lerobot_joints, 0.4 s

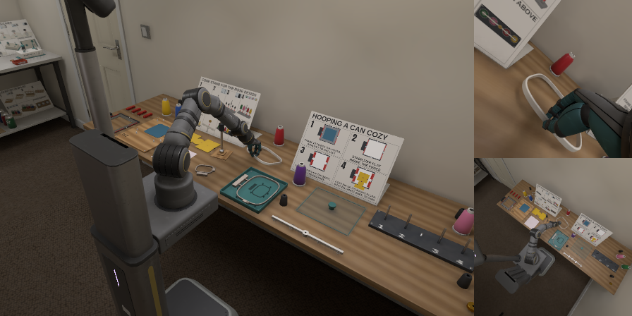R joints -26 59 -23 84 3 7 30, 622 61 827, 0 0 -100, 97 -24 0, 0, tips 13 35 104, 18 47 105, 3 46 105. Torso joints 590. Base. Camera -511 -708 1706, 66 51 -55, 62 -79 2
{"j1.pos": -25.8, "j2.pos": 58.7, "j3.pos": -22.9, "j4.pos": 83.9, "j5.pos": 3.0, "j6.pos": 7.0, "j7.pos": 30.3, "grip.pos": 0, "thumb_x.pos": 13.5, "thumb_y.pos": 34.6, "thumb_z.pos": 104.1, "index_x.pos": 17.6, "index_y.pos": 46.8, "index_z.pos": 105.4, "middle_x.pos": 3.1, "middle_y.pos": 46.1, "middle_z.pos": 105.5, "t1.pos": 590.0, "forward.pos": 0.0, "left.pos": 0.0, "turn_left.pos": 0.0}

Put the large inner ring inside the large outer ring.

{"j1.pos": -45.5, "j2.pos": 55.1, "j3.pos": -44.4, "j4.pos": 91.6, "j5.pos": 9.6, "j6.pos": 21.6, "j7.pos": 51.7, "grip.pos": 0, "thumb_x.pos": 15.6, "thumb_y.pos": 47.1, "thumb_z.pos": 99.3, "index_x.pos": 16.6, "index_y.pos": 38.8, "index_z.pos": 102.6, "middle_x.pos": 3.5, "middle_y.pos": 41.4, "middle_z.pos": 103.4, "t1.pos": 590.0, "forward.pos": -0.1, "left.pos": 0.2, "turn_left.pos": 0.0}
